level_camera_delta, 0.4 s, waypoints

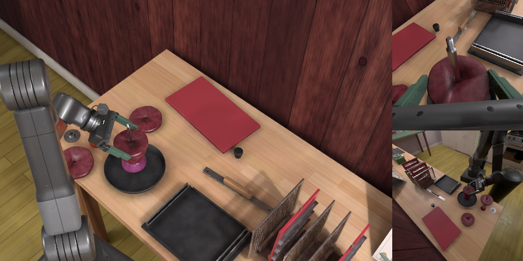R -199 1261 935, 78 63 -8, -11 1 -99, 102. Base. Camera 1420, 0 79 61, 100 0 0

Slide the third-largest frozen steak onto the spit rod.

R501510499500500503490 B500500500
